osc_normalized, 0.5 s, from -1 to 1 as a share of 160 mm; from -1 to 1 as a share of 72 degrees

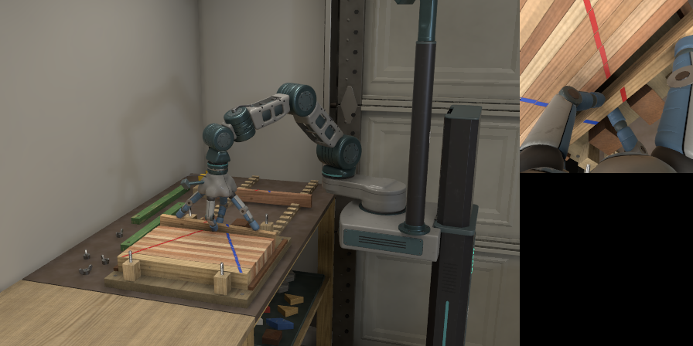R 476 359 82, 5 0 -100, 8 -100 0, 12, tips 0 -16 156, 119 0 142, 0 15 157, -119 0 143. Base. Camera -253 1741 679, 38 -88 -27, -92 -39 -1

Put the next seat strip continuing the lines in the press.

[-0.013, -0.001, -0.084, -0.002, 0.041, -0.002, 1.00, 0.000, 0.000, 0.000, 0.000, 0.000, 0.000, 0.000, 0.000, 0.000, 0.000, 0.000, 0.000, 0.000, 0.000, 0.000]
